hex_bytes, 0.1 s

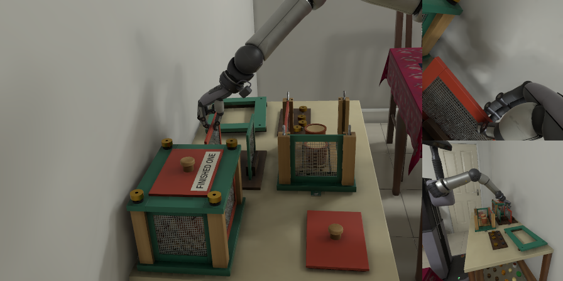R -45 530 1164, -4 100 0, -99 -4 13, 2, tips 12 32 105, 20 46 106, 5 46 105, -8 34 51. Base. Camera 661, -4 44 90, 100 9 0

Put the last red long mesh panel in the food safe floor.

7FF80A755800800800FFF8008008008008008008008008008008007EC800800800
